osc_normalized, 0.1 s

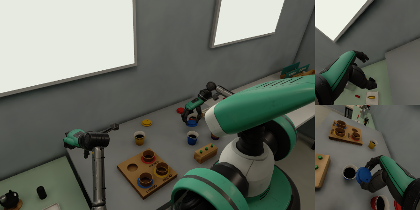R 429 -334 116, -14 10 -99, 60 80 0, 47, tips 15 17 124, 24 79 126, 6 78 125, -10 42 56, -22 42 51. L 588 262 213, 34 3 -94, -94 -7 -34, 80, tips 15 1 124, 24 -94 125, 7 -94 125, -10 -40 66, -22 -39 59. Base. Camera -85 537 852, 56 -63 -54, -73 -68 3

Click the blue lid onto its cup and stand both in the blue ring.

[-0.029, 0.030, -0.029, 0.000, 0.000, 0.000, 0.33, 0.000, 0.000, 0.000, 0.000, 0.000, 0.000, 0.000, 0.000, 0.000, 0.000, 0.000, 0.000, 0.000, 0.000, 0.000, 0.000, 0.000, 0.000, 0.000, 0.000, 0.000, -0.67, 0.000, 0.000, 0.000, 0.000, 0.000, 0.000, 0.000, 0.000, 0.000, 0.000, 0.000, 0.000, 0.000, 0.000, 0.000, 0.000, 0.000, 0.000]
